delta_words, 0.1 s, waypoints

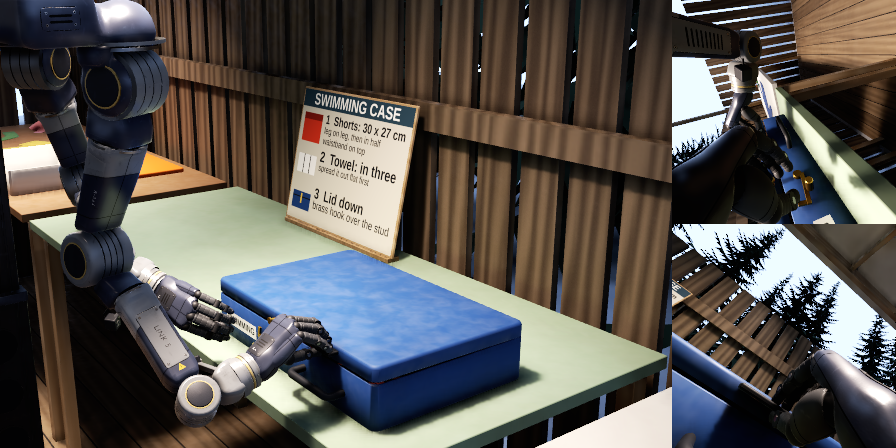R -37 600 1341, 75 37 54, 30 -93 21, 4, tips 15 32 124, 21 50 125, 4 52 125, -12 50 121, -27 49 110. L -219 635 1485, 81 50 30, -35 0 94, 21, tips 15 -29 124, 21 -65 126, 4 -65 125, -13 -65 122, -28 -68 109. Base. Camera 716, 0 28 96, 100 1 0

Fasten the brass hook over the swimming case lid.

R right 4 down 5 away 2 tipaway 0 close 4t502530487i499490495m500497499r500498500l500500500 L right 1 down 1 tipaway 0 close 1t500500500i500500499m500499500r500500500l500500500 B500500500
